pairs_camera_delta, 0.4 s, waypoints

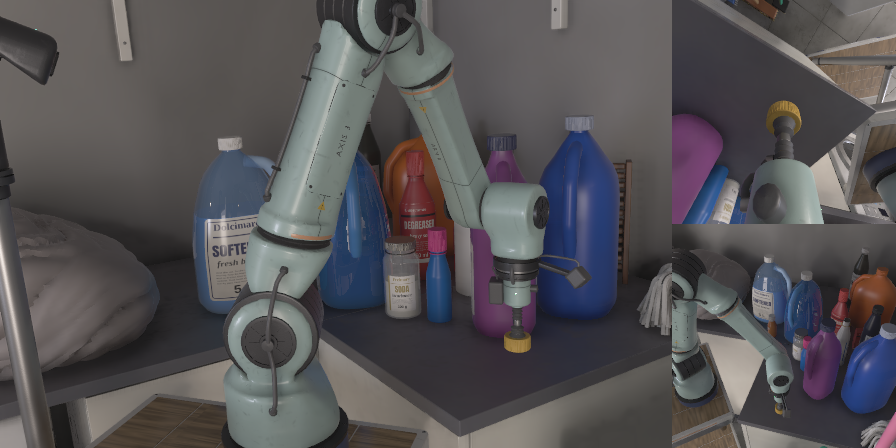R 280 172 1031, 7 97 23, -33 25 -91, 0. Camera 496, -7 -97 -23

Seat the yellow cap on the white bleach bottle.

position x=+0 y=-11 z=-3 rotation rx=+0.0 ry=+0.0 rz=+0.1
